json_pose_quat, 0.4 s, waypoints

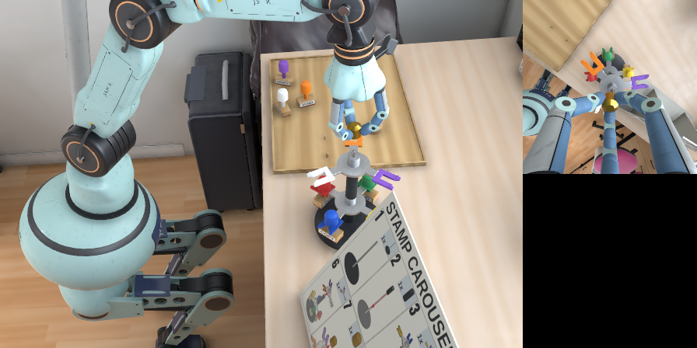R 476 -240 1003, 6 -2 -100, 9 -100 2, 16, tips 0 -16 146, 13 8 146, -14 8 146. Base. Camera 252 -887 1644, 6 67 -74, 98 -17 -7
{"arm": {"position": [0.476, -0.240, 1.003], "rotation": [0.010, 0.999, 0.043, 0.028], "gripper": 0.016, "thumb": [0.000, -0.016, 0.146], "index": [0.013, 0.008, 0.146], "middle": [-0.014, 0.008, 0.146]}, "base": [0.000, 0.000, 0.000]}

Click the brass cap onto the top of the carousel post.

{"arm": {"position": [0.476, -0.251, 1.007], "rotation": [0.013, 0.999, 0.032, 0.030], "gripper": 0.021, "thumb": [0.000, 0.012, 0.128], "index": [-0.020, -0.010, 0.119], "middle": [0.019, -0.011, 0.118]}}
